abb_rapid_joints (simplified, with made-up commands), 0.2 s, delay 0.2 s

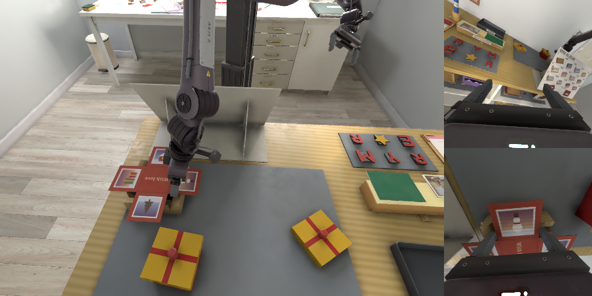R joints 8 93 -79 66 -33 17 -133, 97 -730 87, -21 -12 -97, 49 -87 0, 93. L joints -7 57 -27 120 -38 11 -124, 350 53 234, 19 -90 -39, -83 -36 43, 110. Torso joints 891. Base. Camera 412 -973 631, -37 57 -74, 84 54 0
T_ROB_R: MoveAbsJ [8.4,93.3,-79.0,65.9,-32.7,16.9,-132.8], v10, fine, tool0;
T_ROB_R: g_MoveTo 93.5;
T_ROB_L: MoveAbsJ [-7.0,56.8,-27.4,119.8,-37.8,11.3,-123.5], v10, fine, tool0;
T_ROB_L: g_MoveTo 110.0;
Set_torso [890.6];
Set_base [0.0,0.0,0.0];

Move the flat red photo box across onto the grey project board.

T_ROB_R: MoveAbsJ [8.4,92.5,-78.9,65.1,-32.9,16.7,-133.0], v30, fine, tool0;
T_ROB_R: g_MoveTo 104.5;
Set_base [-0.1,-0.1,0.0];
